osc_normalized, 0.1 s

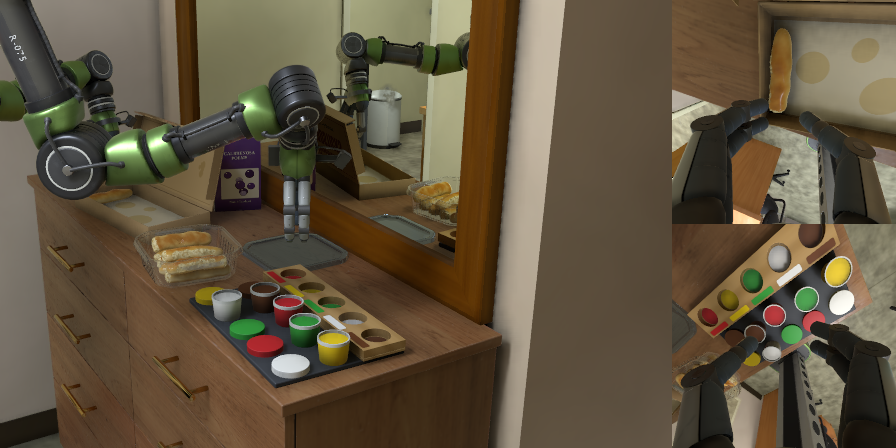R 475 -439 1098, 0 0 -100, -61 -79 0, 58, tips 0 -38 145, 12 37 146, -12 37 146. L 500 367 995, -1 23 -97, 5 -97 -23, 34, tips 0 26 145, 12 -25 146, -12 -24 146. Base. Camera -336 -1530 1588, 60 73 -34, 78 -63 2

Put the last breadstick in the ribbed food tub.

[0.000, 0.000, 0.000, 0.000, 0.000, 0.000, 0.08, 0.000, 0.000, 0.000, 0.000, 0.000, 0.000, 0.000, 0.000, 0.000, 0.004, -0.005, -0.007, 0.000, 0.000, 0.000, 0.39, 0.000, 0.028, 0.000, 0.000, -0.028, 0.000, 0.000, -0.028, 0.000, 0.000, 0.000, 0.000]
